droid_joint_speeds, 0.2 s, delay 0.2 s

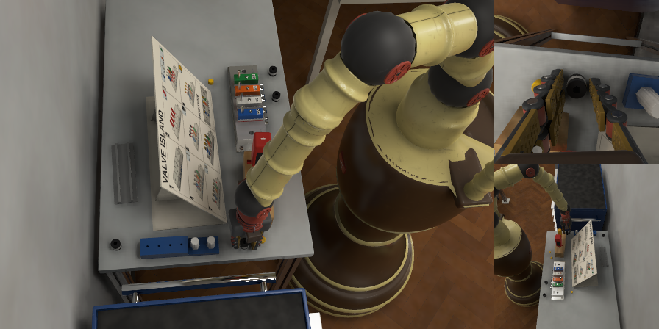R joints -23 24 42 94 0 20 -74, 491 199 29, 0 0 -100, 99 14 0, 31. Torso joints 313. Base. Camera 616 617 1280, -11 -45 -89, -99 10 7

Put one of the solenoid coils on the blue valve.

[0.00, -0.06, -0.02, 0.03, 0.00, 0.04, 0.00, 0.85, 0.000, 0.000, 0.000, 0.00]
